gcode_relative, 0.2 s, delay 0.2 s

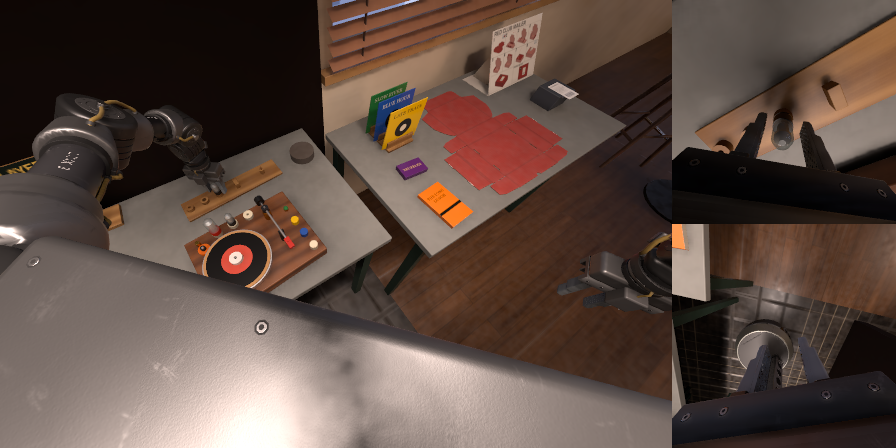R 348 -429 252, 0 0 -100, -30 -95 0, 38. L 535 573 43, 0 1 -100, 14 -99 -1, 45. Base. Camera 115 17 754, 47 12 -87, 25 -97 0

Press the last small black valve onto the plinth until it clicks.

T2 G91 G1 X0.3 Y-0.1 Z-0.5 A0.0 B0.0 C0.0 S4.8
